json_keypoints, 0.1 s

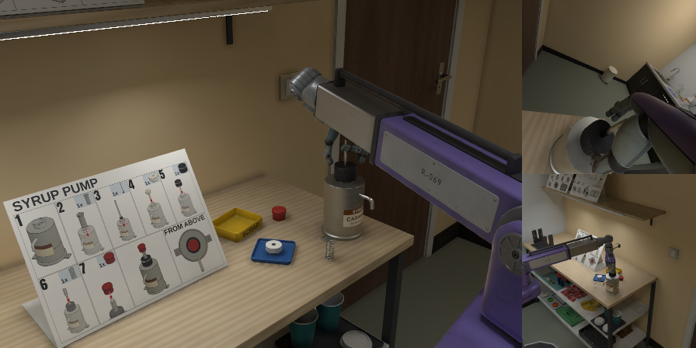R 614 -356 210, 0 0 -100, -62 -78 0, 66, tips 15 7 122, 24 88 123, 7 87 123, -8 31 78, -18 32 70. Base. Camera -47 709 697, 61 -69 -39, -75 -66 -1
{"arm": {"points": [613.9, -355.7, 329.5, 641.1, -322.4, 209.6, 587.8, -389.3, 209.5], "thumb": [14.6, 7.0, 122.2], "index": [23.6, 87.7, 122.9], "middle": [6.6, 87.5, 122.8], "ring": [-8.4, 31.3, 78.3], "little": [-18.4, 32.0, 70.1]}, "base": [0.0, 0.0, 0.000]}

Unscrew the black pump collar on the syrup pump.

{"arm": {"points": [613.6, -355.7, 311.4, 643.0, -324.7, 191.4, 584.9, -387.1, 191.4], "thumb": [14.7, 7.1, 122.2], "index": [23.8, 87.6, 123.0], "middle": [6.6, 87.7, 122.8], "ring": [-8.8, 31.5, 77.9], "little": [-18.2, 32.0, 70.3]}, "base": [0.0, 0.2, 0.001]}
